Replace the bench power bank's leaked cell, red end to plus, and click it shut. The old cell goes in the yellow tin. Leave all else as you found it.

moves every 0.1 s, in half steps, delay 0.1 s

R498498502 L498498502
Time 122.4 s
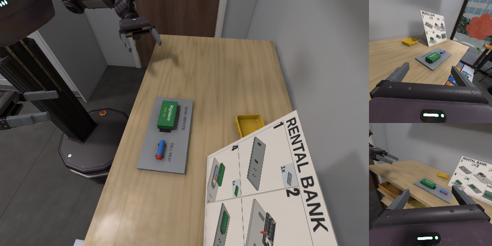C555 R415587327592519533538469413110e326507283 L463598407546525415414490450110e365594499

B504497504
B514491514
B527483527
L505504493 B539477538
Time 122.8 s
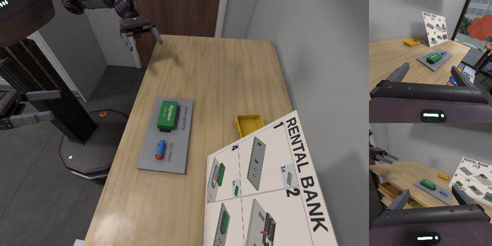C555 R422587326591519537541469414110e336507277 L466598408550525417416490447110e365594494

B546473545
B547472547
B544474544
B536479536
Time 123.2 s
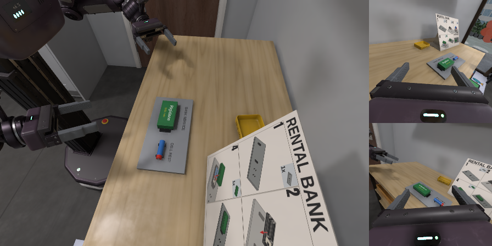C555 R450588318585519549553470421110e370507259 L483599405561526425424490436110e369595478

B524485525
B511493512
hold
hold
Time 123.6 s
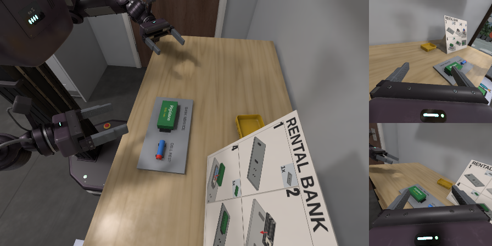C555 R459587317582519553556469423110e382506255 L487599406564526428427490432110e370594473

hold
hold
hold
hold
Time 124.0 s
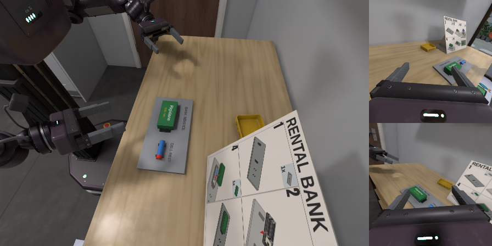C555 R459587317583519553556469423110e382507255 L487599407564526428427490432110e371595474

hold
hold
hold
R512510497500500500475 L499504484506506501470
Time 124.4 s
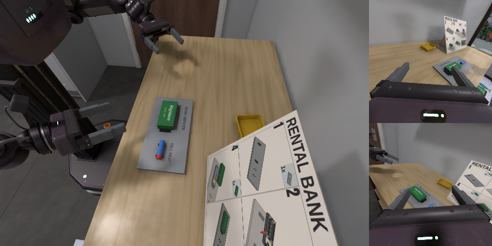C555 R458587318583519553556469423110e382507255 L487598407564526428427490432110e371594474

R527520490 L499508464512512503500
R546528482 L498510450520516506500
R556532479 L497512444524520506500
R554530479499506508500 L497514444526522504500
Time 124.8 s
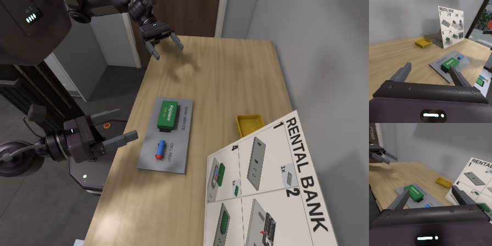C555 R468593314583519553556469423097e380517252 L487601396554538425420496440084e383596478

R544524480499512516500 L494514447526522506500e596504506
R538520483498518522500 L494512451526522506500e601502497
R533518485500520526500 L494512453526524506500e603498491
R529516484502520528500 L494512455526524506500
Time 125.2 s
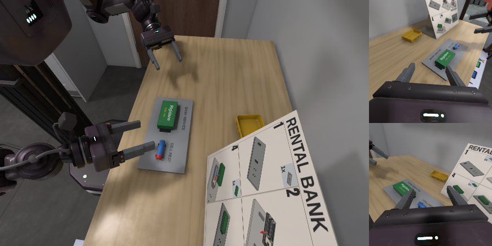C555 R478599310584532543551478417085e379519251 L486604384539555426411503455080e405596477

R527516484500522528500 L496512455526522506500
R525514486500522528500 L496510453526522506500e607478473
R525514486500522528500 L496510455526524506500e609466473
R523512486500522528500 L496510457526524504500e603460467
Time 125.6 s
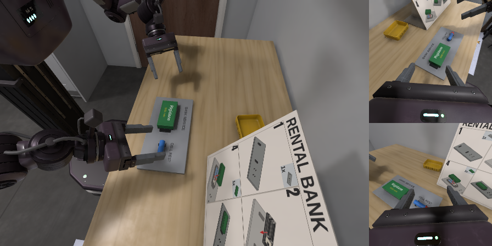C555 R483602307582547531542487410085e379519251 L486607375526568432405506470080e422593473

R523512486500520528500 L496510457526522504500e598456458
R523510486500520528500 L494510457526522506500e593450450
R521512484500522528500 L494510455526522506500e591438446
R517512483500522528500 L496510453526522506500e589426445
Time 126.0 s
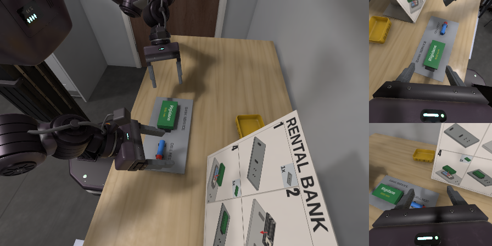C555 R490605303574566517526496404085e378537250 L485610364510583445401505490080e448580462

R517512485499522530500 L498510452526522506500e584416439
R519512488499520530500 L498508452526522506500e568418430
R521512492499520530500 L498508454522520504500e553426424
R521512492499520530500 L497506466516514503500e533448441
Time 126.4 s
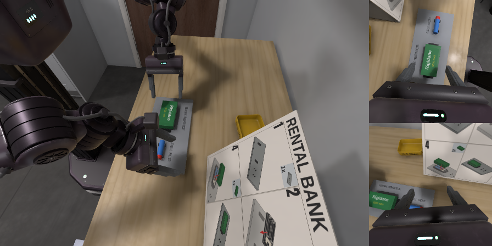C555 R495608299559580506510501400085e390563256 L485613353498592462400501507080e463563447

R523510492498520528500e602524533 L498502480510508501500e518468459
R523508492498518528500e594496528 L499500492504504500500e510482479
R523506492498518526500e585466517 Le505486492
R521508492500516522500e570446508
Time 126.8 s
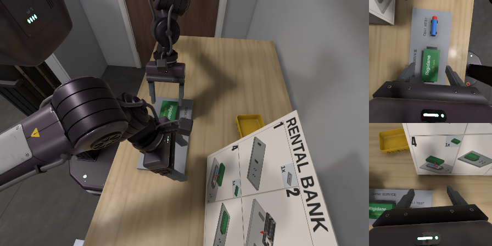C555 R501610297542591499495501400085e410562262 L485614350496594466401500511080e466558442

R517504489498512518500e554446505 L498498502
R509500491499508510500e536464505
Re514486503
hold
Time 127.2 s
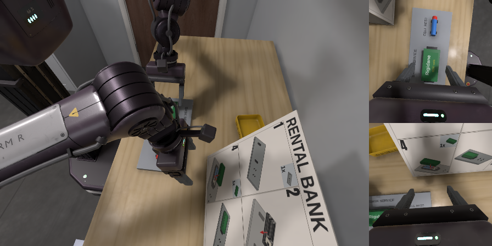C555 R504611295534594496489500401085e417554262 L485614350496594466401500511080e466558442

R498498502500500500500
hold
hold
L498498502
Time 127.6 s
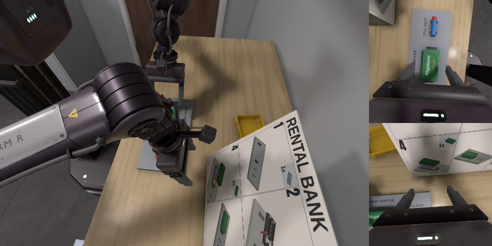C555 R504611295534594496489500401085e417554262 L485614350496594466401500511080e466557442

R496498504
R496496506
hold
hold
